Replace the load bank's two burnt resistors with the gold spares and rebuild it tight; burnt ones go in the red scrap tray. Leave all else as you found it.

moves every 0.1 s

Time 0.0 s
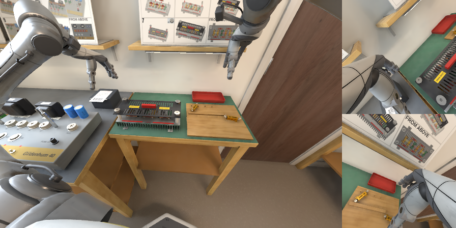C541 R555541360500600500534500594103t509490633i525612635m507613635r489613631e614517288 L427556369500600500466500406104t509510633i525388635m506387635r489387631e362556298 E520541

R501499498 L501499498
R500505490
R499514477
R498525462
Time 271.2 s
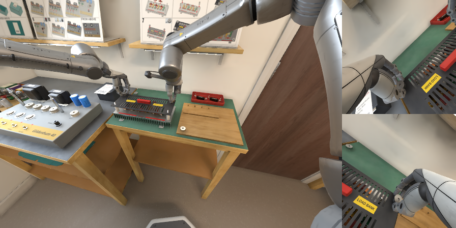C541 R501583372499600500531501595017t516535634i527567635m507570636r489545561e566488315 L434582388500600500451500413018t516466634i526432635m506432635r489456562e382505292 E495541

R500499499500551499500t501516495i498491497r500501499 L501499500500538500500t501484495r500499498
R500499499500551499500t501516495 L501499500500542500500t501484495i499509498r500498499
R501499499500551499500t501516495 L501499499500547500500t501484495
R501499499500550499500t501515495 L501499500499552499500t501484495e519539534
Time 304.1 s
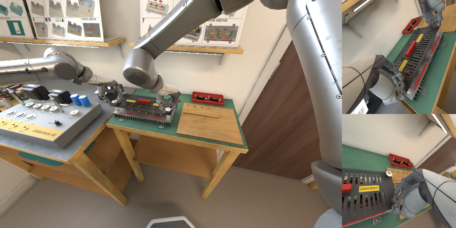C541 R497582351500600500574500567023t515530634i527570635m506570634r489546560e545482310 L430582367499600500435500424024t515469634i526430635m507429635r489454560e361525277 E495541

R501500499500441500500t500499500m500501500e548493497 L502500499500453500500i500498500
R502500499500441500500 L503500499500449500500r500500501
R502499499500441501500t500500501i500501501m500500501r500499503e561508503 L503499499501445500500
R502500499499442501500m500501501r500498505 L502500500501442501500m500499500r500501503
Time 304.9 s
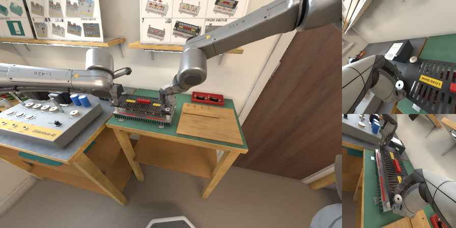C541 R497582350501600500434501575022t516532634i526569636m507572635r489543571e589493312 L430582367501600500573499431021t516468634i526431635m507430636r489457571e375523296 E495541

R501500500t501504500i500501500 L501499498500485502500t500502500i500502500
Rt500503499i499497499m500498499r500500499 Lt500496499m500505499r500500499
Rt501509497i499494498m499495498r500500497 Lt501489497i499505498m500508497r500500497
Rt501515495i498490497m499492497 Lt501485496i498508498m500509497r500500497
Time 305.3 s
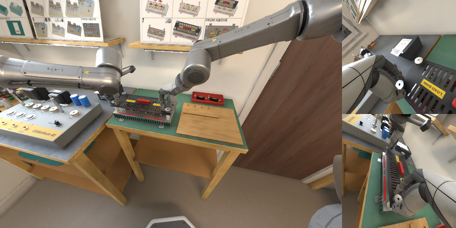C541 R497582351500600500428500569019t516534634i526569635m507571635r489543570e593496313 L430582367500600500581500442019t516466634i526431635m507431635r489457570e379521298 E495541

R501499499500503500500t501511497i499492498m500495499r500500497 L501499499499504500500t501486496i498508498m500509497r500500497
R500499498500517500500t500510497i499493498m500498499r500500497 L500499499499523500500t500491498i499505499m500506498r500500497
R500499498500533499500t500510497r500500497e461468491 L500499499500544500500t500492498r500500497
R498499498500546499500t500509497m500497499r500500497 L499499498501556499500t500490497i499505498m500507497r500500497
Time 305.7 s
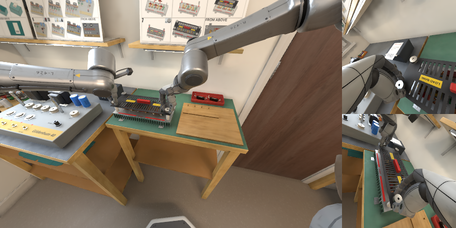C542 R497583350499600499439500579018t516535634i526568635m507570634r489543567e585490311 L430582366499600499567500426018t516466634i526432635m507431635r489457567e373523293 E495541

R498499499500553499500t500511497i498492498m500496499r500501497e437471493 L499499498500559499500t501487496i499506498r500499497e466508460
R499499499500557500500t500512497i498491498m500495499r500501497 L500500499500558499500t501486495i498507498m500508497r500499497
R500499499501558499500t500514495m500494498r500501497e433488497 L500499499501556499500t501486495r500499497
R500499499501559499500t500515495i499490497m500495498 L500499499501552498500t501486496i499507498r500499498
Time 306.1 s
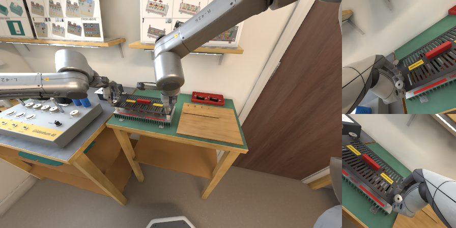C541 R497582351499600499520501598017t516535634i526568636m507569634r489544562e561480309 L430583367498600500481499402018t516465633i525432635m507431635r489456562e362525279 E495541

R501499499500559499500t500515495r500501498 L500499500500548498500t500486496
R501499499500559499500t500515496e450512506 L501499500500545499500t500486496r500498499
R501500499499558499500t500514495i498491497r500502499 L501499500500543499500t500486496
R500499499499558499500t500515495m500496499 L501499500500545499500t500486496
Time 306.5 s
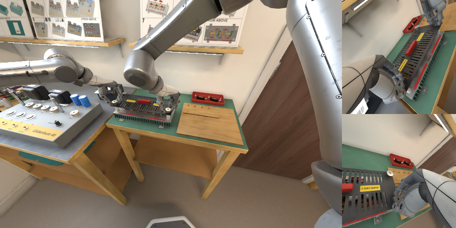C541 R497583351499600501586500551017t516535634i527568635m507569634r489546560e542484310 L430583367499600501425500433017t516465634i526432635m507432635r489454561e362526278 E495541

R501499499499553500500t500511497i498493498m500497499e476523513 L501499500499545499500t500489497i499505499m499506498
R501499499500534500500t500504499i499497499m500499499r500499500 L502498499499531499500t500497499i499502499m500502499
R501498498500510500500t500499500i501500500m500500499 L502497499499511500500t500501500i499500500m500499500
R501497497500480500500i500501500m500501500 L502497498499483501500i500499500
